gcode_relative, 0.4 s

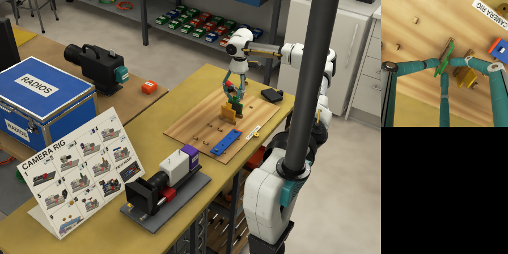R 497 -626 105, 0 3 -100, 2 100 3, 22, tips 0 -17 199, 15 9 199, -15 9 199. Base. Camera -286 839 1300, 44 -63 -64, -82 -58 1

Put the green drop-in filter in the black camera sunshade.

G91 G1 X0.0 Y0.0 Z0.0 A0.0 B0.0 C0.0 S8.5
M100 (thumb) 0.0 7.5 0.0
M100 (index) -5.8 -3.5 0.0
M100 (middle) 5.1 -3.5 -0.1
